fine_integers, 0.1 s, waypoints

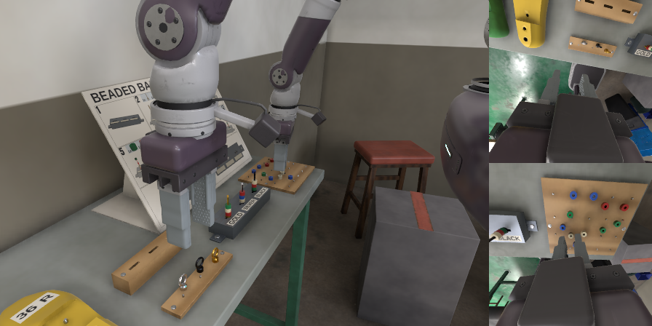R 476 -189 49, 0 1 -100, 23 -97 0, 18. L 417 269 159, 1 0 -100, 0 -100 0, 40. Base. Camera 206 539 389, 42 -82 -40, -89 -46 1
47600,-18921,4947,-31152,-3644,-62,1773,41651,26872,15899,-31393,-13,-169,3988,0,0,0

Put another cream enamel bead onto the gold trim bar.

47503,-18934,4157,-31135,-4018,-39,1773,41669,26911,15918,-31381,102,-217,3988,-6,67,-3
